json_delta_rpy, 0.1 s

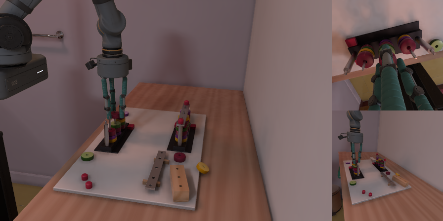R 401 133 109, 0 0 -100, 49 -87 0, 34. Base. Camera 722 -754 504, -15 91 -38, 98 17 3

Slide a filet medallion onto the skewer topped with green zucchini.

{"arm": {"position": {"x": 0.0, "y": 0.0, "z": -7.1}, "grip": 0.22}}
